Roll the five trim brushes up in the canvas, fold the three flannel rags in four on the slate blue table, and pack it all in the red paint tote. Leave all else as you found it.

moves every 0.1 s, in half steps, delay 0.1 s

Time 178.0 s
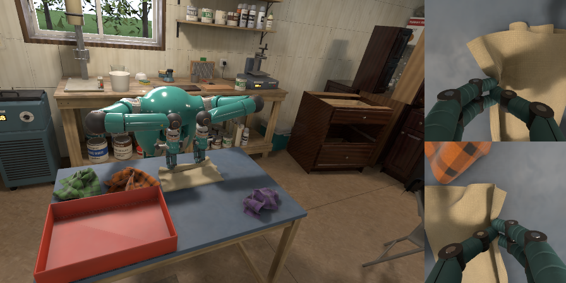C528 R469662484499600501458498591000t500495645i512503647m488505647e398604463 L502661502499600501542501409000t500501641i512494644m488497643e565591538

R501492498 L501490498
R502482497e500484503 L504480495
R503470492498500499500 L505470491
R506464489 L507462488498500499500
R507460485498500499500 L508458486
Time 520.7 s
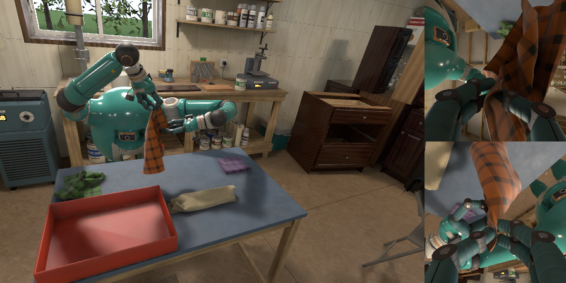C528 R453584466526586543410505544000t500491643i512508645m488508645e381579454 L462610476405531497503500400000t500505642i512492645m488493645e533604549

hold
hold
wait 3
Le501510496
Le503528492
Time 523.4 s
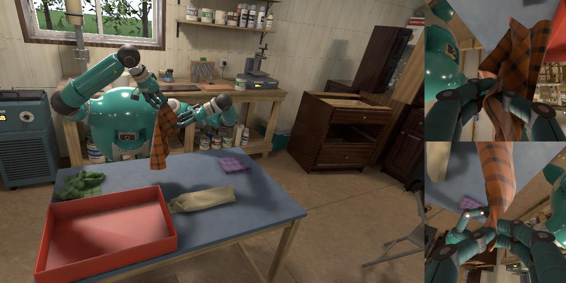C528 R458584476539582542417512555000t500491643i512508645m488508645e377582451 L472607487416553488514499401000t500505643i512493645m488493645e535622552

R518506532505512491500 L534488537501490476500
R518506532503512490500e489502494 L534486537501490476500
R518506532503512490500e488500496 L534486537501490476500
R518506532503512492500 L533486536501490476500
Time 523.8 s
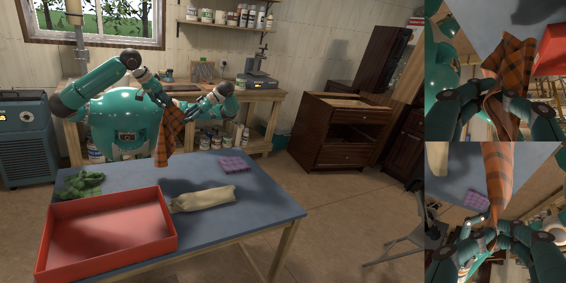C528 R463585482549578540424515563000t500491644i512508645m488508645e375584449 L480604495428567482521497402000t500505643i512493645m488493645e536613561

R518508532503512492500 L532486533501492476500
R519510530503512490500 L532486533501492476500
R518510529503512490500 L531488535501490476500
R518510532505512491500 L531486535501490476500
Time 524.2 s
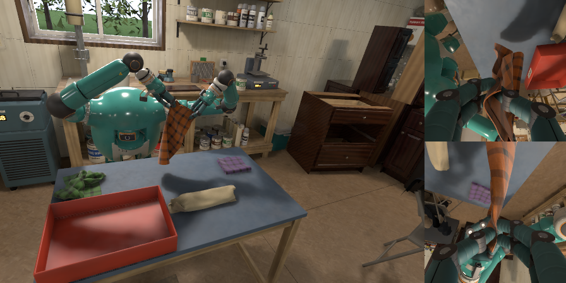C528 R467587489557573537431519570000t500491644i512508645m488508645e374584449 L487602503443579478528493404000t500505643i512493645m488493645e535606569

R520510533505512491500 L530486534501490476500
R519512530503512490500 L528488532501490476500
R518510532503512490500 L526488531501490476500
R518510532502512491500e499490504 L526488531501490476500
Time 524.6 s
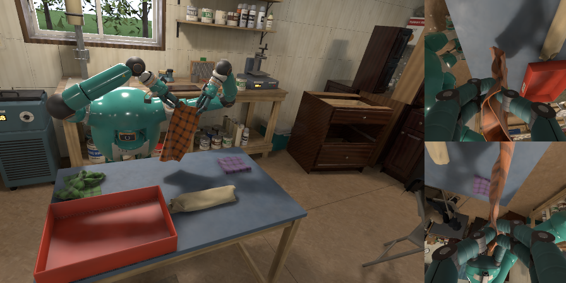C528 R471589496565568534439521576000t500491644i512508645m488508645e374585448 L494599510460588475533489406000t500505643i512493645m488493645e533599576

R518512532502512491500e501488506 L526490531501490476500
R518514532505512491500e502492504 L524492531501490476500
R518514532505512491500 L524492531501490476500
R518514532503512490500 L524492531501490476500
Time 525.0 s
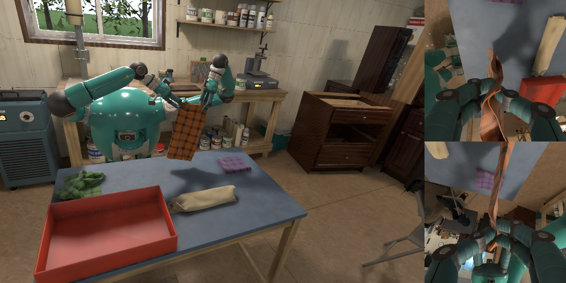C528 R476592504573562529449523583000t500491644i512508645m488508645e375582450 L501597518481595473539482409000t500505643i512493645m488493645e530594583

R518514529502512491500 L522492530501490476500e477470545
R514512524502510494500 L519494525501490480500
R511508519502506494500 L514496518501494486500
R506504512 L507498511502496491500e487488520
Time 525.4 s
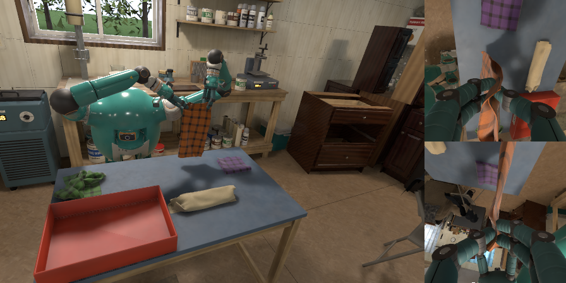C528 R479595510579557524456524587000t500491644i512508645m488507645e377581451 L505596524498596473542476412000t500505643i512493645m488493645e525588592

hold
R498500499500502500500 L502498501500500500500
hold
L500500500
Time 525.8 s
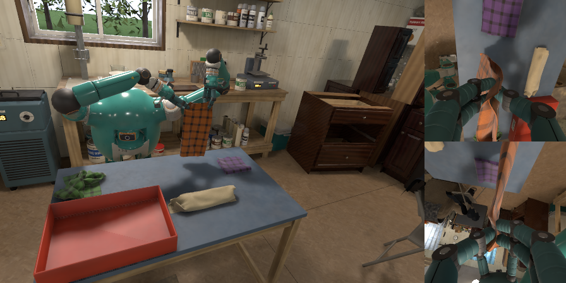C528 R480595511580555524458524587000t500491644i512508645m488507645e377581452 L506595524501597474542476413000t500505643i512493645m488493645e524587593

hold
hold
hold
hold
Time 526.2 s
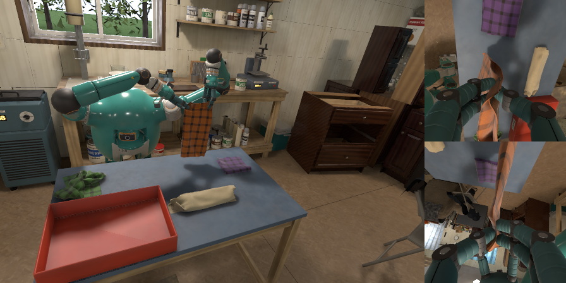C528 R480595511580555523458524587000t500491644i512508645m488507645e377581452 L506595524501597474542476412000t500505643i512493645m488493645e524587593

hold
hold
hold
hold
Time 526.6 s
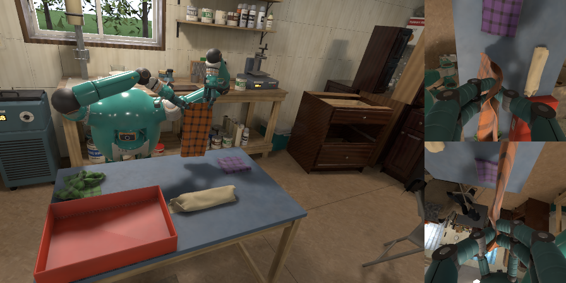C528 R480595511580555523458524587000t500491644i512508645m488507645e377581452 L506595524501597474542476412000t500505643i512493645m488493645e524587593

hold
hold
hold
hold
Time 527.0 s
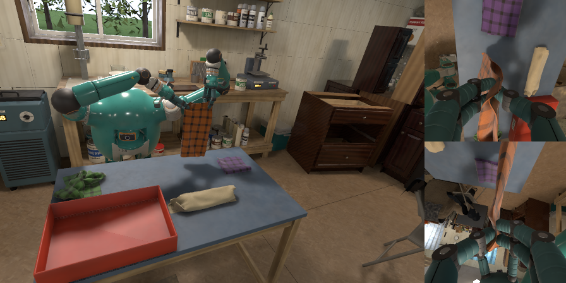C528 R480595511580555523458524587000t500491644i512508645m488507645e377581452 L506595524501597474542476412000t500505643i512493645m488493645e524587593

R501510496 L502510497
R503522492502500501500 L506520492e492496517
R506532487503500502500 L510532487503500500500e484488523
R506538482503500502500 L510540485504500501500e486488517
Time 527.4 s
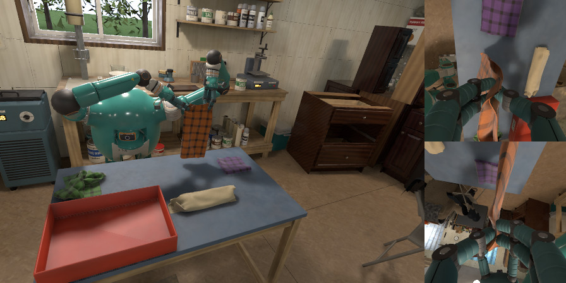C528 R480598510580556524458523588000t500491644i512508645m488507645e378583450 L507598523501597474542476412000t500505643i512493645m488493645e523586596

R509542476506500502500 L512540479506500502500e493492505
R512538469506500502500 L517536472e498492493
R514532463505500504500 L519534466506500502500e504494482
R515528461505500504500 L520528462505500504500e508496473
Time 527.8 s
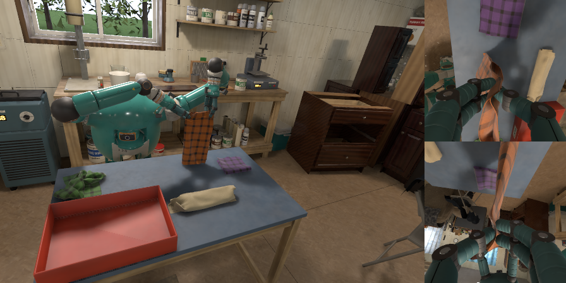C528 R483606505579556526457519588000t500491644i512508645m488507645e377590447 L510607518499597478542480412000t500505643i512493645m488493645e522585594

R515526461506500502500 L521526461505500504500e509496469
R517526460 L520526462504498501500
R517526460503500502500 L521526463504498501500
R517526460505500504500 L523526462503500502500
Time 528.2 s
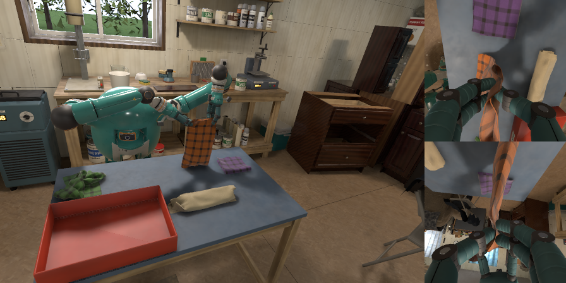C528 R486611498578556528457516589000t500491644i512508645m488507644e377595446 L513612511498598482543484411000t500505643i512493645m488493645e524584589

R517524460505502504500 L521526461503500502500
R517526460503502505500 L521524461506498502500
R517526460503500505500 L521524463506498502500
R515524458503500505500e504518498 L520526462503500502500
